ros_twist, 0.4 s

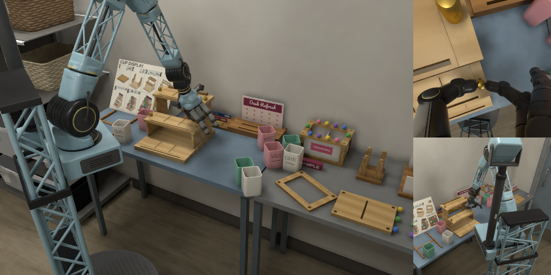R 618 120 156, 28 -2 -96, 14 -99 7, 14, tips 0 -22 157, 30 106 171, 0 16 160, -30 106 170. Base. Camera -137 -1249 1020, 43 74 -52, 85 -52 -3

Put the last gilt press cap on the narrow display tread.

twist: {linear: {x: 0.000, y: 0.001, z: -0.009}, angular: {x: 0.00, y: 0.00, z: 0.00}}
gripper: {position: 0.000}
thumb: {thumb_x: 0.000, thumb_y: 0.000, thumb_z: 0.000}
index: {index_x: 0.000, index_y: 0.009, index_z: -0.007}
middle: {middle_x: 0.000, middle_y: 0.000, middle_z: 0.000}
ring: {ring_x: 0.000, ring_y: 0.008, ring_z: -0.004}
cmd_vel: {linear: {x: 0.000, y: 0.000}, angular: {z: 0.000}}
